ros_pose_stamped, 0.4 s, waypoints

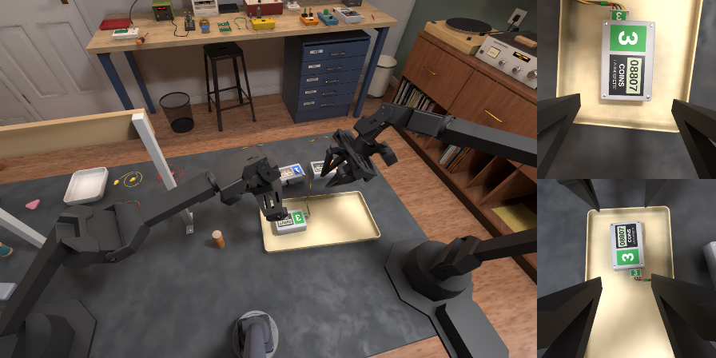R 278 -231 198, -3 48 -88, 100 0 -4, 36. L 272 -101 112, 1 -24 -97, -100 1 -2, 66. Camera -84 -14 664, 64 -11 -76, -18 -98 0
right_pose: {position: {x: 0.2778, y: -0.2306, z: 0.1983}, orientation: {x: -0.690, y: -0.680, z: -0.163, w: 0.188}}
right_gripper: {position: 0.0356}
left_pose: {position: {x: 0.2716, y: -0.1014, z: 0.1118}, orientation: {x: 0.698, y: -0.705, z: 0.091, w: 0.080}}
left_gripper: {position: 0.0660}

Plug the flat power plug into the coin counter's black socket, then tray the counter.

left_pose: {position: {x: 0.2718, y: -0.1013, z: 0.1175}, orientation: {x: 0.698, y: -0.705, z: 0.095, w: 0.081}}
left_gripper: {position: 0.0657}
